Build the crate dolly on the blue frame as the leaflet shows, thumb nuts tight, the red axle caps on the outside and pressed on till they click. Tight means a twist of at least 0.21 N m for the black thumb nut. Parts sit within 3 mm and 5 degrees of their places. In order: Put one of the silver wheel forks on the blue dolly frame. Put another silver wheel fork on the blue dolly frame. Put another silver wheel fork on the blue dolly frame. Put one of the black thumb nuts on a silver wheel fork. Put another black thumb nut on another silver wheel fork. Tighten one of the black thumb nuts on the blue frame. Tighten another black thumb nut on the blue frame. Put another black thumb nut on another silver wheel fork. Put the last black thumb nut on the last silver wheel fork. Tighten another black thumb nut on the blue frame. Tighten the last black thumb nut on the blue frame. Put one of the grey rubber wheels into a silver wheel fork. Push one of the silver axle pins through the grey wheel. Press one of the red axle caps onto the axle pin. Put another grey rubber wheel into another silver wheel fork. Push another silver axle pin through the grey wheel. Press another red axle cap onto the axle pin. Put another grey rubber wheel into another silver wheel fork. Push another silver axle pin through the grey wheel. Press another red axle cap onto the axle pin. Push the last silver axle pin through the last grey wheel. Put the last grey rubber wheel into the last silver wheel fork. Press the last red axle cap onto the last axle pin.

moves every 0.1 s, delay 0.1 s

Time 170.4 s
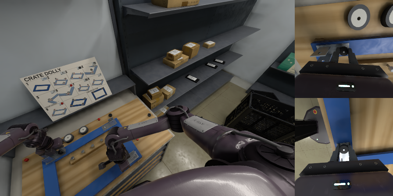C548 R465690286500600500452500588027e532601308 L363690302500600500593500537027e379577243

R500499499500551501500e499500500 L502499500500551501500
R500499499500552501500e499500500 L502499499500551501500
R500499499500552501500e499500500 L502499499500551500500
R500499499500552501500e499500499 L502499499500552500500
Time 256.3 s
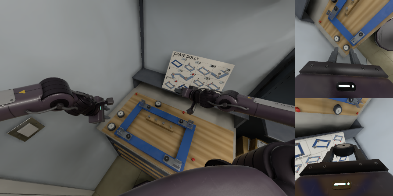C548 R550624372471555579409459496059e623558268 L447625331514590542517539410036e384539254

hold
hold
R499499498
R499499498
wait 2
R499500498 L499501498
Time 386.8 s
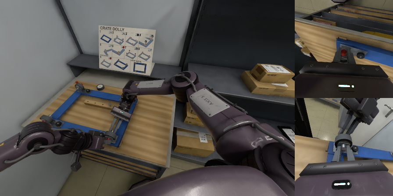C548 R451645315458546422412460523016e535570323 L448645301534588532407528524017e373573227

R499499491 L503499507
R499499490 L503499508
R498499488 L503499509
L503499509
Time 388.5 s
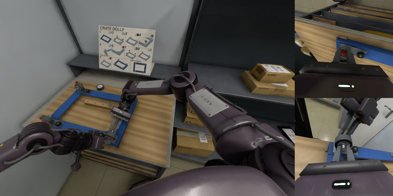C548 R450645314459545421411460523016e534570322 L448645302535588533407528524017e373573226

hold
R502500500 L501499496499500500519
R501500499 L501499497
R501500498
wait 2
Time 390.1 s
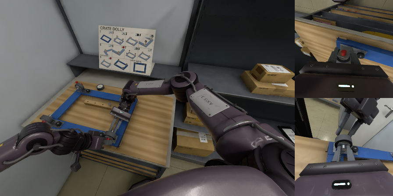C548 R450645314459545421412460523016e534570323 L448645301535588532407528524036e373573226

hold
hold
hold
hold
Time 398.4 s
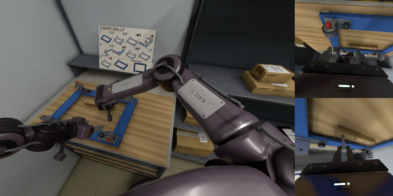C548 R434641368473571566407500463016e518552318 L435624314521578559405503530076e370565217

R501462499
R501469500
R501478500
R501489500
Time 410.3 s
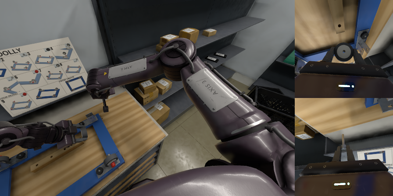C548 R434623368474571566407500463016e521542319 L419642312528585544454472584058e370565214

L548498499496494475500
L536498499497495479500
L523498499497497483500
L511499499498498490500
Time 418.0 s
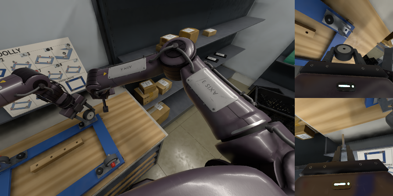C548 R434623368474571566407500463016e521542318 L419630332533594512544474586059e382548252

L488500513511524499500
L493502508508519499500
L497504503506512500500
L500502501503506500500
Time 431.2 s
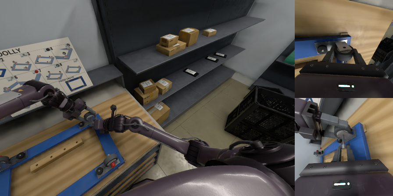C548 R421645326416548525554574540016e551625281 L413646339540590513573459554059e385555258

hold
R501499500
R500499502
R499499502
R499499502
hold
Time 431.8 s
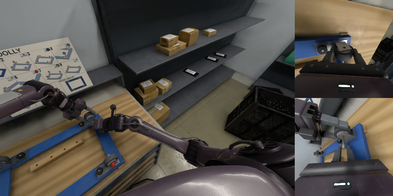C548 R420645327416548525554574540016e550625281 L413646339540590513573459554059e385555258

hold
hold
R500499501
R498499504
R497499505
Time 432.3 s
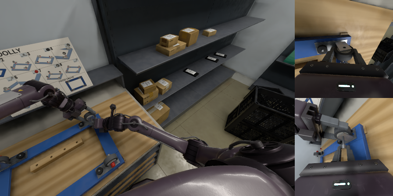C548 R420645327416548525554574540016e550624282 L413646339540590513573459554059e385555258

R498499505
R498499504
R498499503
R499499503
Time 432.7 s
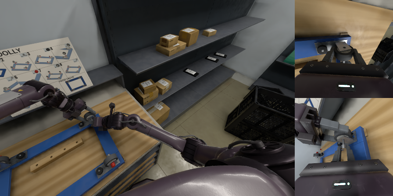C548 R418645330416548525554574540016e548624283 L413646339541590513573459554059e385555258

R499499503
R499499502
R499499502
hold
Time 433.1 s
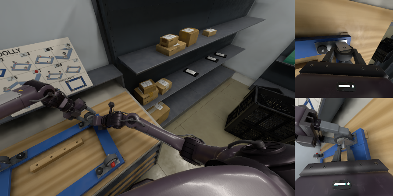C548 R417645331416548525554574540016e546623283 L413646339540590513573459554059e385555258

hold
hold
R500499501
R499499503
R498499504
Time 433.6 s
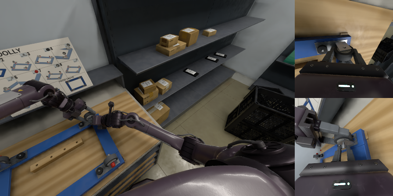C548 R416645332416548525554574540016e546623284 L413646339540590513573459554059e385555258

R499499503
R499499502
R499499502
hold
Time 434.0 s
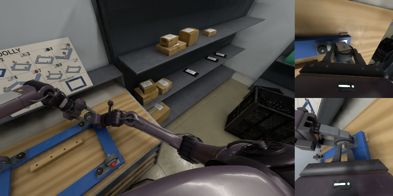C548 R415645333416548525554574540016e544623285 L413646339541590513573459554059e385555258

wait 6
L501499499500500500517
hold
hold
hold
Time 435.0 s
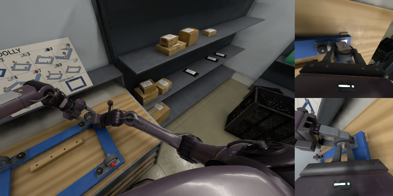C548 R415645334416548525554574540016e544622285 L413646339541590513573459554059e385555258

hold
hold
L501497499
L498489498
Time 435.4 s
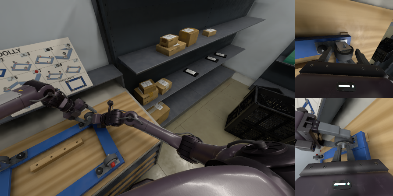C548 R415645334416548525554574540016e544622285 L413646339541590513573459554076e385555258

L495480497
L492470496500499502500
L487467493501498504500
L474475487503496509500
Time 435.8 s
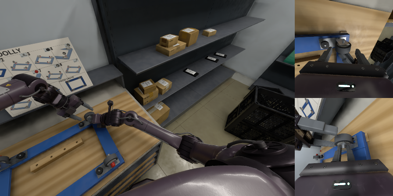C548 R415645334416548525554574540016e544622285 L410636338539591514574460555076e383551256

L462486480505494513500e484486469
L455492476505494513500
L452496475505494513500
L452498475505494512500
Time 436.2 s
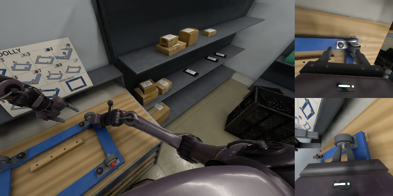C548 R415645334416548525554574540016e544622285 L392630330520595523575470559076e376545242

L453499475505495512500
L452499475505495512500
L452499475504495511500
L452499475504495511500e496503470
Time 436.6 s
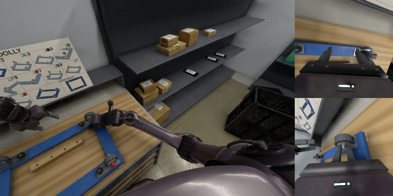C548 R415645334416548525554574540016e544622285 L370630319501595532575478563076e371546226

L452499475505495511500e497505469
L452498476505494511500e498509471
L452499475505494511500e500510472
L453500475505495511500e502510471
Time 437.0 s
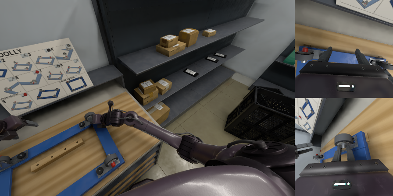C548 R415646334416548525554574540016e544623285 L348630308483591538572486568076e370550211

L453498475505495511500e503510473
L452498475505495511500
L452499475506495511500
L452499475506495512500
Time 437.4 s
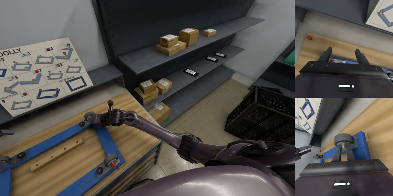C548 R415645334416548525554574540016e544622286 L327630297466584543569492572076e371554199

L453499475506495512500
L453502475506494512500
L453504475506494512500
L454509476507494512500
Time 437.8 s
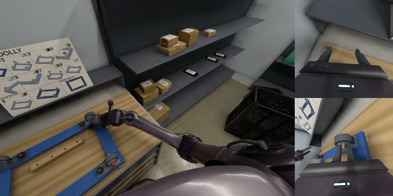C548 R415645334416548525554574540016e544623286 L305631287448572546564497577076e374558190

L459516478507495513500
L473526485506496511500
L486533492504497508500
L496530498e494504525
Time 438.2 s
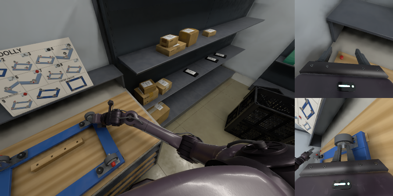C548 R415645334416548525554574540016e544622286 L289640278434558547558500581076e373559191

Re498498504 L501522500501499501500e496506518
L503511500
hold
hold
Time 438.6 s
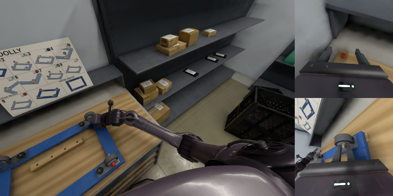C548 R415645334416548525554574540016e545622286 L289648278432556547557500582076e372560197

hold
hold
hold
L501499500
hold
L501499500
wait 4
L501506499500500500460
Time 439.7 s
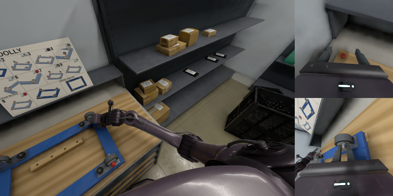C548 R415645334416548525554574540016e544622287 L288648278432556547557500582076e371560198

L502514499
L502516499500501501500
L501514499
L502512498
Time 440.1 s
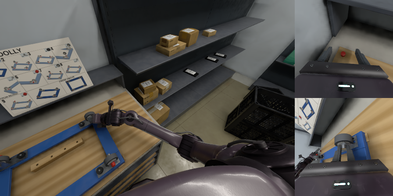C548 R415645334416548525554574540016e545622286 L289653278432556548558500582075e371562201

L502510499
L501505499
L501501500
hold
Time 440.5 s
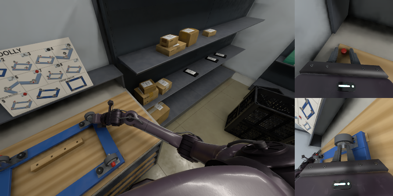C548 R415645334416548525554574540016e545622286 L289658278432556548558501582036e371564205

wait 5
L502499499500500500464
hold
hold
hold
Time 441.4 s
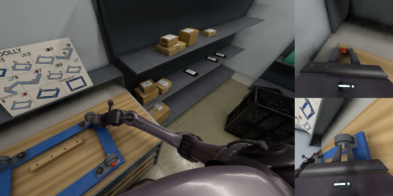C548 R415645334416548525554574540016e544622286 L289658278432556548558500582030e371564205

hold
L501498500
L501495500
L501488500
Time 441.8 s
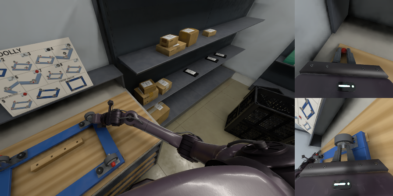C548 R415645334416548525554574540016e544622286 L289658278432556548558501582017e371564205

L501479499501499500500
L501469499501499499500
L505462501503499495500
L513459504508496487500
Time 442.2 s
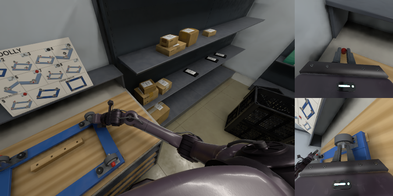C548 R415645334416548525554574540016e544622287 L289648278432556548557498582017e371561198

L522463507512493481500
L531474511514491477500
L537484514514489475500
L541492516513488474500
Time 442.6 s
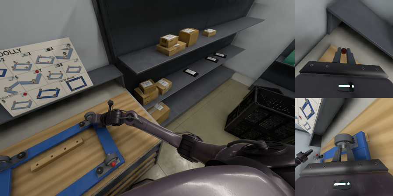C548 R415645334416548525554574540016e544622287 L299634282445565552542468585017e374558187

L544497516512487474500
L545499516510487474500
L545499516509487473500
L545500516508486473500
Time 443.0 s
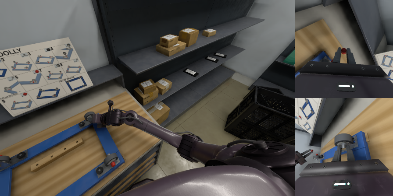C548 R415645334416548525554574540016e544622287 L318633289462574555507443582017e375558185

L546500517507486473500
L546500517505485473500
L546499516504485473500
L545499516503485474500
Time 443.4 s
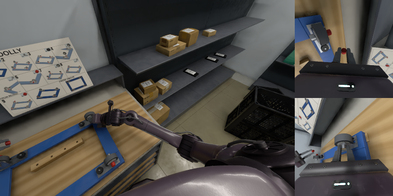C548 R415645334416548525554574540016e544622287 L338633296481581556465441573017e374557188

L544500515501484474500
L544501515500484473500
L543502515498484473500
L540505514497484474500
